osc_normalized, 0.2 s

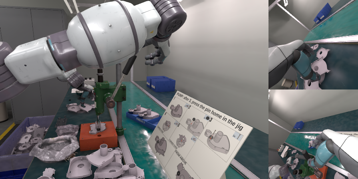R 944 -225 1202, -45 79 -42, 88 31 -36, 56, tips 22 20 153, 30 96 154, 6 96 154. L 718 383 851, -11 35 -93, -55 -80 -24, 88, tips 21 -4 153, 34 -112 154, 9 -112 154. Base. Camera 724 -904 1231, 26 94 -23, 96 -27 1

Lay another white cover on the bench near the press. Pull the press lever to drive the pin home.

[0.000, 0.000, 0.000, 0.000, 0.000, 0.000, 0.06, 0.000, 0.000, 0.000, 0.000, 0.000, 0.000, 0.000, 0.000, 0.000, 0.000, 0.000, 0.000, 0.000, 0.000, 0.000, -0.48, 0.000, 0.000, 0.000, 0.000, 0.000, 0.000, 0.000, 0.000, 0.000, 0.000, 0.000, 0.000]
